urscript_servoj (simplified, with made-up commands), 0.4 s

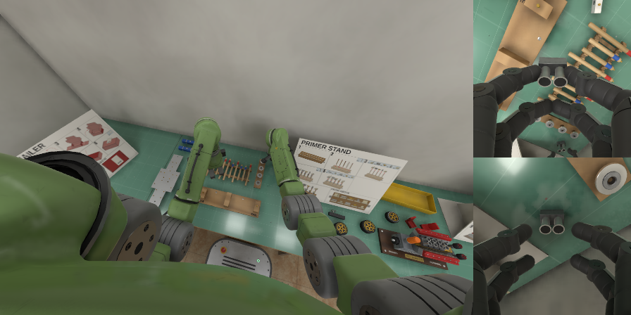R joints -19 24 14 52 136 99 123, 603 -76 51, 19 -18 -96, 68 74 -1, 38, tips 18 -27 146, 18 27 146, -18 27 146, -18 -27 146. L joints -1 -39 75 76 61 -149 -88, 401 190 192, 0 0 -100, 87 50 0, 19, tips 18 17 146, 18 -17 146, -18 -5 142, -18 6 142. Torso joints 816. Base. Camera 99 18 848, 50 13 -85, 26 -97 0
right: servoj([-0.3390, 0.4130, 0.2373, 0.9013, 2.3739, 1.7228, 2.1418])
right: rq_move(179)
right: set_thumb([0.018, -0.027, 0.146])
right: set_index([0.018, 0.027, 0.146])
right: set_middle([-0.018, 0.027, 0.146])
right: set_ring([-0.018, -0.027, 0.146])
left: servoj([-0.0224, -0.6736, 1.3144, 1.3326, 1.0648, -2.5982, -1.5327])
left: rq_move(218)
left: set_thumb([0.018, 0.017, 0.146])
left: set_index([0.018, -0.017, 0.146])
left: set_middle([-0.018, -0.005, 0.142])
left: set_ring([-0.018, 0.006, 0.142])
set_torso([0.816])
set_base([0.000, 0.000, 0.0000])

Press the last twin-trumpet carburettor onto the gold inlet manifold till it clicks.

right: servoj([-0.3302, 0.4719, 0.1679, 0.8292, 2.4147, 1.6159, 2.2030])
left: servoj([-0.0224, -0.6754, 1.3154, 1.3337, 1.0654, -2.5988, -1.5322])
left: rq_move(247)
left: set_thumb([0.018, 0.002, 0.139])
left: set_index([0.018, 0.006, 0.136])
left: set_middle([-0.018, 0.005, 0.138])
left: set_ring([-0.018, -0.003, 0.137])
set_base([0.000, 0.000, 0.0001])
